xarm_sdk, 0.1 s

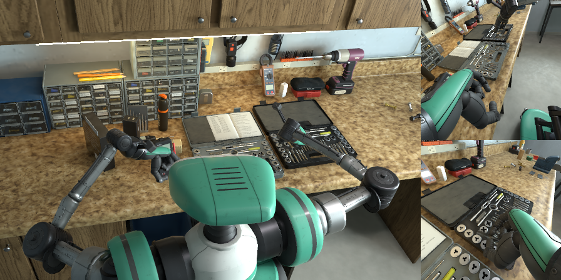R 495 -501 74, 44 5 -90, 10 -99 -1, 2, tips 18 34 106, 18 56 108, 7 44 66, -10 42 59, -21 40 53. L 398 -2 142, -40 -23 -89, -50 86 0, 12, tips 18 -28 106, 17 -66 108, 6 -44 74, -10 -40 66, -21 -39 59. Base. Camera -421 289 1070, 67 -34 -66, -39 -92 8
right.set_servo_cartesian([494.7, -501.1, 73.8, -179.6, -26.4, 5.6])
right.set_gripper_position(13)
right.move_thumb(17.5, 33.8, 106.5)
right.move_index(18.4, 56.5, 108.3)
right.move_middle(6.6, 44.1, 65.8)
right.move_ring(-9.7, 41.6, 59.1)
right.move_little(-21.2, 40.4, 53.3)
left.set_servo_cartesian([397.7, -1.5, 142.0, 179.7, -27.2, -149.6])
left.set_gripper_position(105)
left.move_thumb(17.9, -27.7, 106.4)
left.move_index(17.4, -65.7, 107.8)
left.move_middle(6.5, -43.5, 73.9)
left.move_ring(-9.9, -39.9, 65.9)
left.move_little(-21.1, -39.3, 59.3)
base.move(0.0, 0.0, 0.0)

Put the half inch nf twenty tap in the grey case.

right.set_servo_cartesian([494.6, -502.3, 73.3, -179.6, -26.4, 5.5])
right.set_gripper_position(0)
right.move_thumb(17.0, 35.3, 105.8)
right.move_index(19.2, 52.8, 106.3)
right.move_middle(6.5, 44.1, 65.5)
right.move_ring(-9.8, 42.0, 58.6)
right.move_little(-20.9, 40.4, 53.3)
left.set_servo_cartesian([397.5, -2.6, 142.1, 179.7, -27.2, -149.5])
left.set_gripper_position(108)
left.move_index(17.3, -65.5, 107.8)
left.move_middle(6.5, -43.7, 73.4)
left.move_ring(-9.9, -39.7, 65.3)
left.move_little(-21.0, -39.0, 59.4)
base.move(15.5, 24.0, -4.5)
